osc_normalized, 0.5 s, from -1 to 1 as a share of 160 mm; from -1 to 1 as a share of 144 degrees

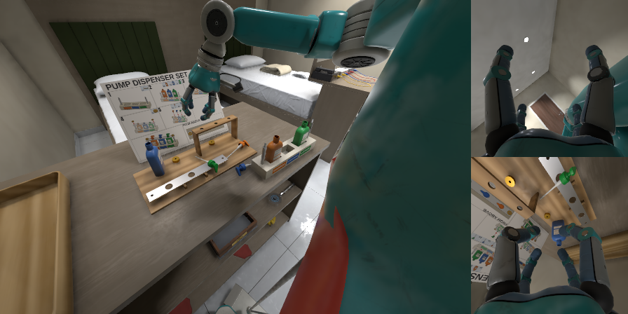R 489 -340 1006, 31 21 -93, 5 97 24, 44, tips 0 -28 123, 28 0 123, 0 29 123, -28 0 123. L 228 105 1492, -71 -41 57, -59 79 -17, 126, tips 0 73 123, 73 0 123, 0 -73 123, -73 0 123. Base. Head -52 41. Camera 128 -66 1211, 47 -59 -66, -78 -62 0

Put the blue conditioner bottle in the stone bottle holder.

[0.458, 0.581, -0.103, 0.017, -0.008, -0.056, 0.31, 0.000, 0.000, 0.000, 0.000, 0.000, 0.000, 0.000, 0.000, 0.000, 0.000, 0.000, 0.000, 0.002, 0.000, 0.000, 0.000, 0.000, 0.000, -1.00, 0.000, 0.000, 0.000, 0.000, 0.000, 0.000, 0.000, 0.000, 0.000, 0.000, 0.000, 0.000, 0.000, 0.000, 0.000, 0.000, 0.000]
